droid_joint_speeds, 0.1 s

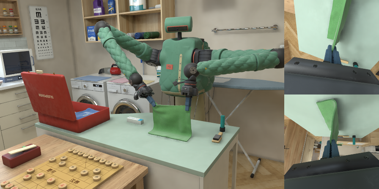R joints 122 17 -136 115 121 3 148, 690 147 961, 17 75 -64, -96 -1 -26, 3. L joints 101 69 -103 123 79 -77 -35, 687 362 965, 26 0 -97, -97 0 -26, 3. Torso joints 623. Base. Camera 1869 916 1375, -79 -57 -24, -58 82 -5

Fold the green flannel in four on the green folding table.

[0.12, -0.24, -0.28, 0.19, 0.42, 0.57, -0.42, 0.99, -0.06, 0.12, -0.06, 0.23, -0.27, 0.04, 0.17, 0.98, -0.014, 0.000, 0.000, 0.00]
